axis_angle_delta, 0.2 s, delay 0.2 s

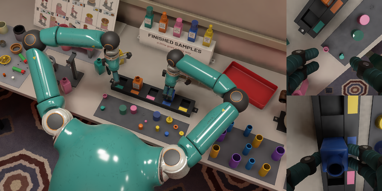R 492 -103 71, -4 0 -100, -100 4 4, 32, tips 0 -25 145, 12 25 146, -12 25 146. L 406 131 182, 0 0 -100, -78 -62 0, 46, tips 0 32 145, 12 -31 147, -12 -31 147. Base. Camera -470 -301 1520, 52 18 -84, 35 -94 2

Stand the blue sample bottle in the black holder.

right position: 0.0 0.0 0.2; gripper: 3.6; thumb: 0.0 -0.3 0.0; index: 0.0 0.2 0.0; middle: 0.0 0.2 0.0
left position: -1.0 2.3 0.0; rotation: 0.03 0.07 1.00 17.4; gripper: 4.7; thumb: 0.0 0.0 0.0; middle: 0.0 0.0 0.0
